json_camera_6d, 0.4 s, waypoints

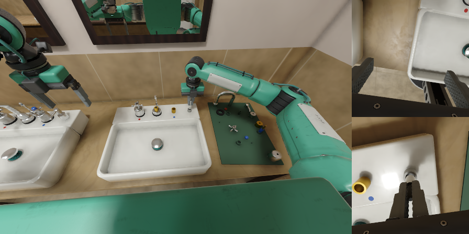R 83 -81 664, 1 63 77, 100 -6 4, 7. L -361 -46 397, -1 64 77, 100 -6 5, 110. Base. Camera 628, 0 -63 -77
{"right": {"position": [0.083, -0.081, 0.664], "rotation": [-0.077, -0.771, 0.633, 0.997, -0.064, 0.044], "gripper": 0.007}, "left": {"position": [-0.361, -0.046, 0.397], "rotation": [-0.076, -0.769, 0.635, 0.997, -0.055, 0.052], "gripper": 0.110}, "base": [0.000, 0.000, 0.000]}

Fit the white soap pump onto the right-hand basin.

{"right": {"position": [0.082, -0.078, 0.667], "rotation": [-0.077, -0.772, 0.631, 0.997, -0.063, 0.045], "gripper": 0.000}, "left": {"position": [-0.361, -0.046, 0.397], "rotation": [-0.076, -0.769, 0.634, 0.997, -0.054, 0.053], "gripper": 0.110}, "base": [0.000, 0.000, 0.000]}
